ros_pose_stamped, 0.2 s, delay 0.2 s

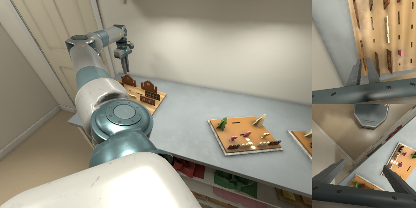R 601 -25 300, 0 0 -100, 0 100 0, 128. L 184 947 141, 0 0 -100, -74 -67 0, 18. Base. Head 69 43. Camera 84 81 604, 26 68 -68, 93 -36 0
right_pose: {position: {x: 0.6006, y: -0.0247, z: 0.3001}, orientation: {x: -0.001, y: -1.000, z: 0.001, w: 0.001}}
right_gripper: {position: 0.1280}
left_pose: {position: {x: 0.1839, y: 0.9473, z: 0.1406}, orientation: {x: -0.915, y: 0.404, z: 0.003, w: 0.001}}
left_gripper: {position: 0.0177}
base: {forward: 0.0000, left: 0.0000, turn_left: 0.000}
head: {pan: 1.205, tilt: 0.751}

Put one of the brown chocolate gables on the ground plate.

right_pose: {position: {x: 0.6005, y: -0.0245, z: 0.3001}, orientation: {x: -0.001, y: -1.000, z: 0.000, w: 0.000}}
left_pose: {position: {x: 0.1862, y: 0.9483, z: 0.0960}, orientation: {x: -0.915, y: 0.405, z: 0.002, w: 0.001}}
base: {forward: 0.0001, left: -0.0001, turn_left: 0.000}
